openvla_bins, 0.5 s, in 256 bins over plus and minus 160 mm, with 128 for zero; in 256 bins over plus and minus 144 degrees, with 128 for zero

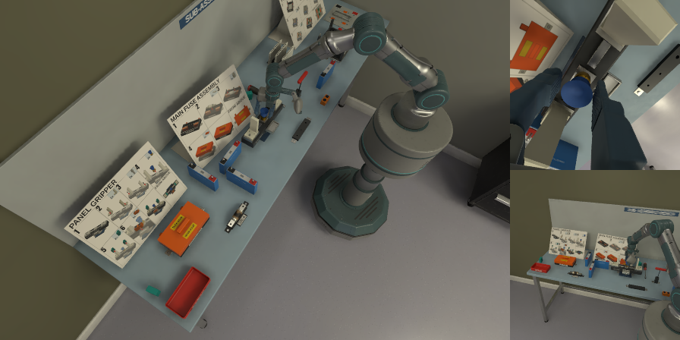R 66 -264 1510, -6 48 88, 97 23 -6, 50. Base. Camera 1334, 6 -47 -88

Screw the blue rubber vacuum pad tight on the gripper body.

121 113 136 131 102 81 141 128 128 128
